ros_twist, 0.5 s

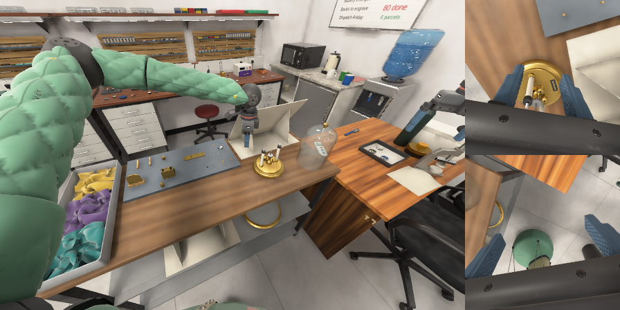R 617 -623 322, 1 0 -100, -40 -91 0, 110. L 731 -25 175, 0 0 -100, 100 -4 0, 50. Base. Head 4 41. Camera 146 0 602, 75 5 -66, 7 -100 0

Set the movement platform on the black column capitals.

right_twist: {linear: {x: 0.000, y: -0.001, z: -0.001}, angular: {x: 0.00, y: 0.00, z: 0.00}}
right_gripper: {position: 0.110}
left_twist: {linear: {x: 0.042, y: 0.236, z: -0.001}, angular: {x: 0.01, y: 0.00, z: 0.34}}
left_gripper: {position: 0.050}
cmd_vel: {linear: {x: 0.000, y: 0.000}, angular: {z: 0.000}}
head: {pan: 0.00, tilt: 0.00}
